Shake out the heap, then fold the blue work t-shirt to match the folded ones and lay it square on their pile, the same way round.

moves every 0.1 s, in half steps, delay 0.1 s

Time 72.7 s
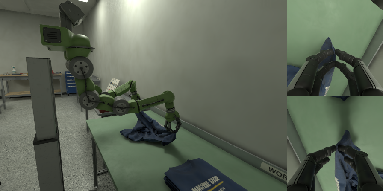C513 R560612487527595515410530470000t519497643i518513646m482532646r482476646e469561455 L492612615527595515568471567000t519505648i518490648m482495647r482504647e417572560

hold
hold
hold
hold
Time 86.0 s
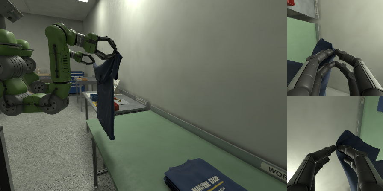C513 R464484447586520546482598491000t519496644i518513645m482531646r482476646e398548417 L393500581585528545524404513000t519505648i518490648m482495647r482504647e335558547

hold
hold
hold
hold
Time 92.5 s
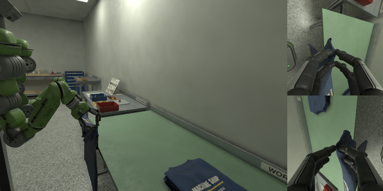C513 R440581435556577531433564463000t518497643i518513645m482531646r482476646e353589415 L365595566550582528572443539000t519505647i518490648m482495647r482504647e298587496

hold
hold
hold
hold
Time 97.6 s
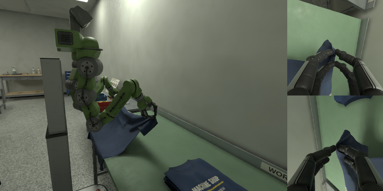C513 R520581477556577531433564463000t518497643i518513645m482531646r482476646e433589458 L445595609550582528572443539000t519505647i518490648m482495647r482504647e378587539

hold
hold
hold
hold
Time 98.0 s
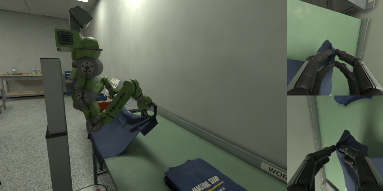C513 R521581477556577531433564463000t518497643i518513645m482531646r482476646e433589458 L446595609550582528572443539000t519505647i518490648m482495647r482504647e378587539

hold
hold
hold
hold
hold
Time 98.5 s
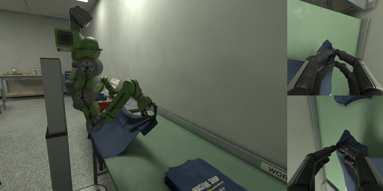C513 R520581477556577531433564463000t518497643i518513645m482531646r482476646e433589458 L445595609550582528572443539000t519505647i518490648m482495647r482504647e378587539

hold
hold
R512514508497500503500 L509510505499500504500
R528528517496500507500 L521522513496500507500
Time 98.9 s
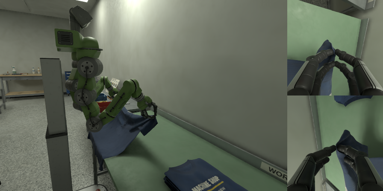C513 R521582478555578530432563463000t518497643i518513645m482531646r482476646e434589458 L446595609549582527573443539000t519505647i518490648m482495647r482504647e378587540

R538536520495500509500 L528528517496500507500
R536536520495500509500 L528530517496500507500
R534536519495500509500 L527530515495500509500
R533536517495500509500 L525528514495500509500
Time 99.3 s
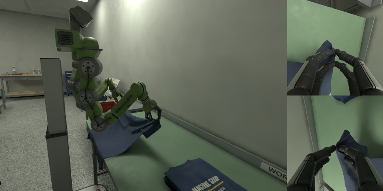C513 R530591483549582528428557461000t518497643i518513645m482531646r482476646e440589459 L453602613544586524576450541000t519505647i518490648m482495647r482504647e383587546

R531538516495500509500 L523528514498500508500
R530536518496500507500 L521530513498500508500
R528538517496500507500 L521530513496500507500
R529540515495500509500 L523530514496500507500
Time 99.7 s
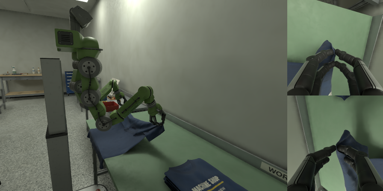C513 R536600487544587524424550459000t518497643i518513645m482531646r482476646e446589461 L458609616539590521579456543000t519505647i518490648m482495647r482504647e387587551

R531540516493500508500 L523532514496500507500
R529540515493500508500 L521532513495500509500
R527540515495500509500 L521532513495500509500
R527542515494500511500 L520532510495500509500
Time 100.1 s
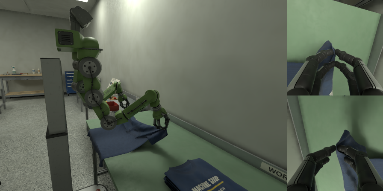C513 R543609490537591520421542456000t518497643i518513645m482531646r482476646e452587463 L463617619533593518582463544000t519505647i518490648m482495647r482504647e393587556

R525542514494500511500 L518532510495500509500
R525542514494500511500 L519532512495500509500
R525544514493500510500 L519534512497500510500
R525544514492500512500 L518534510497500510500
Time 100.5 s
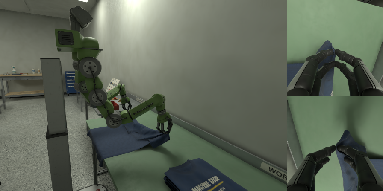C513 R549619493529594516417533454000t518497643i518513645m482531646r482476646e460585466 L467625622526596514584471545000t519505647i518490648m482495647r482504647e398586561

R521544513494500513500 L516534509494500511500
R522544511494500511500 L515536511494500511500
R522546511494500511500 L515536511495500509500
R521546513493500510500 L516536509495500509500
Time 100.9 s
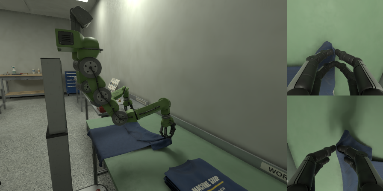C513 R554630496519598511415522453000t518497643i518513645m482531646r482476646e468581469 L471633624518598510586480547000t519505647i518490648m482495647r482504647e404584566

R521546513493500510500 L517534507495500509500
R518544510494500511500 L513532506495500509500
R509526505 L507520504
hold
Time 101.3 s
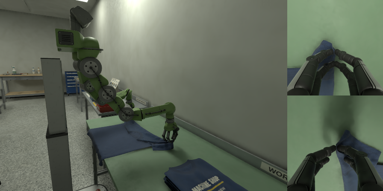C513 R558639499512599507413514452000t518497643i518513645m482531646r482476646e476577472 L474640626512599506587486547000t519505647i518490648m482495647r482504647e409582570

R497498497500500500500
hold
hold
hold
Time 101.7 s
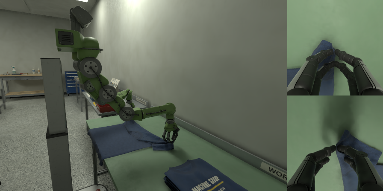C513 R557639498512599507413514452000t518497643i518513645m482531646r482476646e476577472 L474640625512599507587486547000t519505647i518490648m482495647r482504647e409582570

hold
L498500499
hold
R498498499
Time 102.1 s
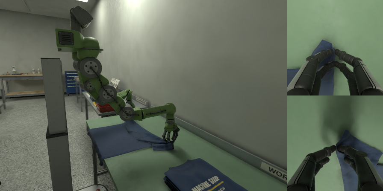C513 R558639498512599507413514452000t518497643i518513645m482531646r482476646e476577472 L474640625512599507587486547000t519505647i518490648m482495647r482504647e409582569

R503502503497500501500 L503502503499500502500
R511508506497500503500 L508508507499500504500
R514512509497500503500 L512510508498500506500
R514512509499500504500 L512510508496500505500
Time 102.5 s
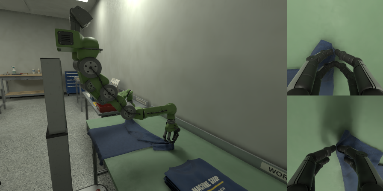C513 R560641499510599505413511452000t518497643i518513645m482531646r482476646e480574474 L475642627510599506587489547000t519505647i518490648m482495647r482504647e412580572

R514510509498502506500 L512510508496500505500
R515508507496502505500 L511510506499498504500
R513510506497500503500 L511508506499498504500
R511510506499500504500 L509510505499500504500
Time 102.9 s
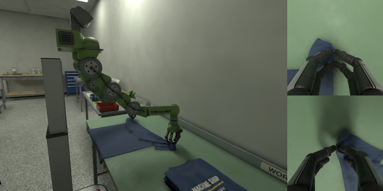C513 R563644501506600503412507452000t518497643i518513645m482531646r482476646e486567476 L478644628506600503587493548000t519505647i518490648m482495647r482504647e416577575

R507504504499500502500 L507504504
L502500501499500502500
hold
hold
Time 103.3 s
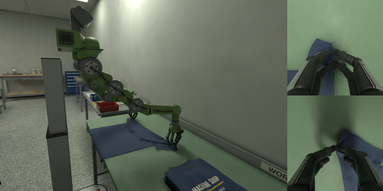C513 R564645502505600502412505452000t518497643i518513645m482531646r482476646e489564477 L479645629504600503587495548000t519505647i518490648m482495647r482504647e418576577

hold
hold
hold
R496498499
hold
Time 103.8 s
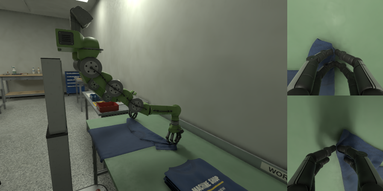C513 R564644502505600503412506452000t518497643i518513645m482531646r482476646e489564477 L479645629504600503587495548000t519505647i518490648m482495647r482504647e418576577

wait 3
Lt500467476i500548462m500543464r500456463
Lt500485489i500528481m500523483r500477482
Lt500511498i500497496m500491497r500509497
Lt500522500i500482499m500477500r500523500
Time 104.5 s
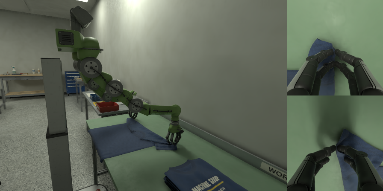C513 R564645502505600502412506452000t518497643i518513645m482531646r482476646e489564477 L479645629504600503587495548001t519507645i518491646m482494645r482506645e418576577

Lt500524501i500478500
Lt500515501i500483502
Lt500504500i500494500r500507500
Lt500499500
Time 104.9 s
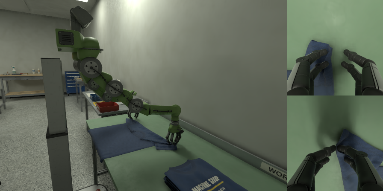C513 R564644502505600502412506452000t518497643i518513645m482531646r482476646e489564477 L479645629504600503587495548042t519530647i518471647m482473647r482527647e418576577

Li500501500
hold
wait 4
L497472495499496497500
L497444491499494497500
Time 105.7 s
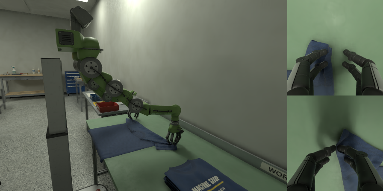C513 R564645502505600502412505452000t518497643i518513645m482531646r482476646e489564477 L479643629505600502587495549040t519528647i518472647m482473647r482528647e418576576

L498434487500492500500
L498436480500490500500
L498442472498482499500
L499452464498474499500
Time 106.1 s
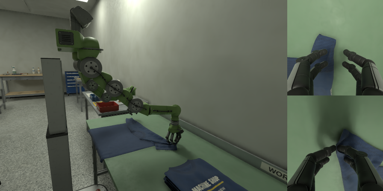C513 R564644502505600503412506452000t518497643i518513645m482531646r482476646e489564477 L479630625506600503582494557040t519528647i518472647m482473647r482528647e416576574

L499458456497468501500
L500462448497468501500
L499466443498468499500
L498470441496470499500
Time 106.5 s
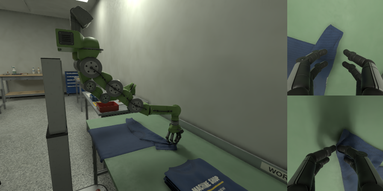C513 R564645502505600502412505452000t518497643i518513645m482531646r482476646e489564477 L479621614505600503566494575040t519528647i518472647m482473647r482528647e415578568

L498474439496472499500
L499478437498472499500
L499482437497470501500
L498484434497470501500
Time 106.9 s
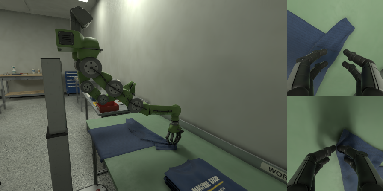C513 R564644502505600503412506452000t518497643i518513645m482531646r482476646e489564477 L479616600505600503548495588040t519528647i518472647m482473647r482528647e412579563

L498486434498470499500
L497490436496468499500
L496496440496466501500
R496498499 L495498444497466501500
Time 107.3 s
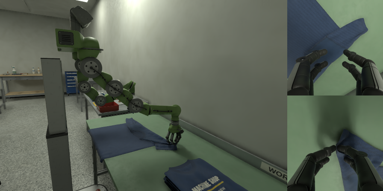C513 R564644502505600503412506452000t518497643i518513645m482531646r482476646e489564477 L479615587505600503525496597040t519528647i518472647m482473647r482528647e410580557

L494498446497466501500e493500481
Re506492502 L494502446497466501500e491494482
L494502448497466501500e492496485
L492504447497464501500e494498486
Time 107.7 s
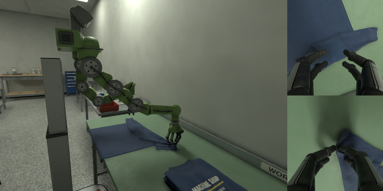C513 R564645502505600503412506453000t518497643i518513645m482531646r482476646e489564477 L478615575503600502500498600040t519528647i518472647m482473647r482528647e407580553

Re504498501 L494504448497464501500e492496487
L493506450496466501500e493498487
L492508451496466501500e493502489
L492510451497464501500e493502489
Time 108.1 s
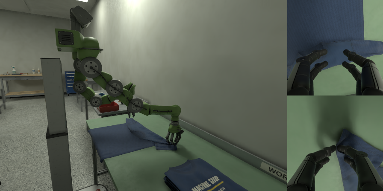C513 R564645502505600503412506452000t518497643i518513645m482531646r482476646e489564477 L477616564502600501473499596040t519528647i518472647m482473647r482528647e405580550

L490516453497464501500e493504489
L489516455497468501500e492506491
L492510472497480501500e497504495
Le502500501
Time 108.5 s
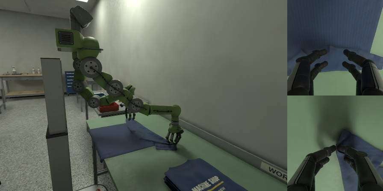C513 R564645502505600503412506452000t518497643i518513645m482531646r482476646e489564477 L476619555500600500453500588040t519528647i518472647m482473647r482528647e403581547

hold
hold
hold
hold
hold
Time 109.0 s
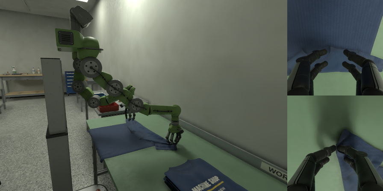C513 R564645502505600503412506452000t518497643i518513645m482531646r482476646e489564477 L476619555500600500452500588040t519528647i518472647m482473647r482528647e403581547

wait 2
L499510496508500488500t500495500i500505500m500504500r500495500
L501522490514500475500
L502528488516500469500t500499500i500502500m500502500r500498500
L504526489516500469500t500492498i500511497m500512497r500489497
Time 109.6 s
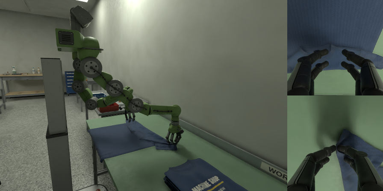C513 R564645502505600503412506452000t518497643i518513645m482531646r482476646e489564477 L477623553514599508452500588032t519524647i518476647m482476647r482524647e395587546

L503528490515500471500t500499500i500501500m500501500r500499500
L502530492515500471500t500494499i500508498m500508498r500492498
L502530494516500469500t500503501i500496501m500496501r500504501
L501530496513500473500
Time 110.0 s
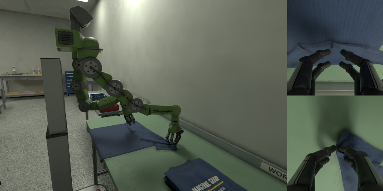C513 R564645502505600503412506452000t518497643i518513645m482531646r482476646e489564477 L479630552534592520452499588022t519520646i518482645m482482645r482518645e382590545

L503532497508500482500
L504532499i500498501
L506534502
L507532504
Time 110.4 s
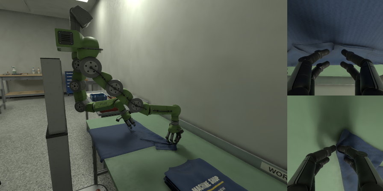C513 R564644502505600503412506452000t518497643i518513645m482531646r482476646e489564477 L480637552542588523452500588030t519523647i518477647m482478646r482523646e378590546

L505534504
L504530501
L502516501
hold
